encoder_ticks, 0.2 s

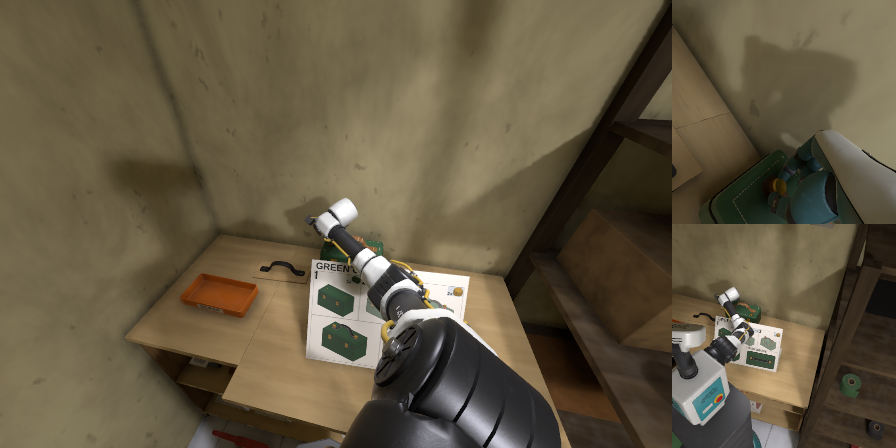R joints 23 45 61 24 -58 27, 473 -661 945, -1 0 -100, 73 -69 0, 4, tips 16 34 124, 15 62 125, 7 44 66, -10 40 58, -21 41 53. Torso joints 451. Base. Head -54 37. Camera 42 -78 1568, 47 -65 -60, -81 -58 0
2314,2561,2738,2322,1388,2359,4,16,34,124,15,62,125,7,44,66,-10,40,58,-21,41,53,451,0,0,2048,1428,2466

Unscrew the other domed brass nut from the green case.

2313,2609,2716,2549,1433,2048,0,15,46,120,17,49,121,7,44,64,-10,41,57,-21,41,51,451,0,0,2048,1428,2466
